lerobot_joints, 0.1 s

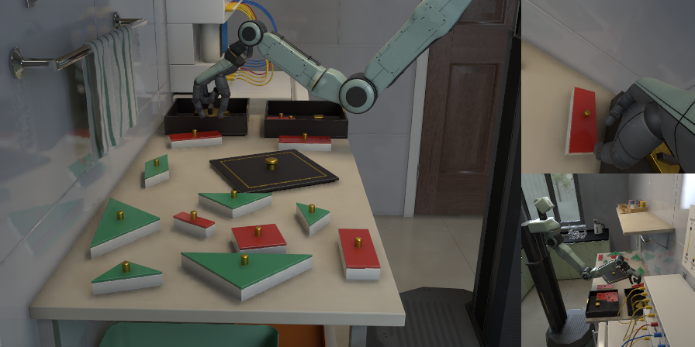R joints 11 33 90 4 -86 -5, 752 -97 887, -1 0 -100, 100 -8 -1, 19, tips 19 30 148, 20 83 150, 8 52 89, -13 48 80. Torso joints 572. Base. Camera 415 1610 1332, 10 -93 -34, -99 -11 0
{"j1.pos": 11.0, "j2.pos": 32.7, "j3.pos": 90.2, "j4.pos": 3.8, "j5.pos": -86.3, "j6.pos": -5.1, "grip.pos": 16, "thumb_x.pos": 19.3, "thumb_y.pos": 29.8, "thumb_z.pos": 148.5, "index_x.pos": 20.1, "index_y.pos": 83.0, "index_z.pos": 149.9, "middle_x.pos": 8.1, "middle_y.pos": 52.0, "middle_z.pos": 89.2, "ring_x.pos": -13.4, "ring_y.pos": 48.3, "ring_z.pos": 79.7, "t1.pos": 571.6, "forward.pos": 0.0, "left.pos": 0.0, "turn_left.pos": 0.0}

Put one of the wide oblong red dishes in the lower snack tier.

{"j1.pos": 7.3, "j2.pos": 35.8, "j3.pos": 83.4, "j4.pos": 0.4, "j5.pos": -81.8, "j6.pos": -0.9, "grip.pos": 16, "thumb_x.pos": 19.0, "thumb_y.pos": 29.7, "thumb_z.pos": 148.5, "index_x.pos": 19.5, "index_y.pos": 82.3, "index_z.pos": 149.5, "middle_x.pos": 8.1, "middle_y.pos": 52.2, "middle_z.pos": 89.5, "ring_x.pos": -13.4, "ring_y.pos": 48.3, "ring_z.pos": 79.8, "t1.pos": 571.5, "forward.pos": 0.0, "left.pos": 0.0, "turn_left.pos": 0.0}
